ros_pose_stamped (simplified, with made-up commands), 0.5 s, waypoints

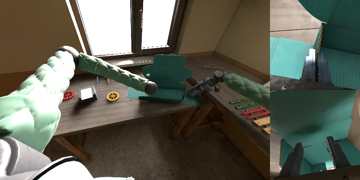R 818 -242 54, -9 58 -81, -99 -16 0, 45. L 788 99 51, 77 13 -62, 16 -99 0, 2. Base. Head 17 42. Camera 141 23 603, 70 22 -67, 29 -96 0
right_pose: {position: {x: 0.8180, y: -0.2419, z: 0.0542}, orientation: {x: -0.725, y: 0.616, z: 0.234, w: 0.200}}
right_gripper: {position: 0.0445}
left_pose: {position: {x: 0.7879, y: 0.0989, z: 0.0511}, orientation: {x: -0.898, y: -0.073, z: -0.433, w: 0.037}}
left_gripper: {position: 0.0023}
base: {forward: 0.0000, left: 0.0000, turn_left: 0.000}
head: {pan: 0.298, tilt: 0.733}

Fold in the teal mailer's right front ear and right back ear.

right_pose: {position: {x: 0.8308, y: -0.2452, z: 0.0534}, orientation: {x: -0.718, y: 0.612, z: 0.253, w: 0.214}}
right_gripper: {position: 0.0806}
left_pose: {position: {x: 0.7892, y: 0.0993, z: 0.0438}, orientation: {x: -0.898, y: -0.070, z: -0.433, w: 0.037}}
left_gripper: {position: 0.0004}
head: {pan: 0.296, tilt: 0.733}
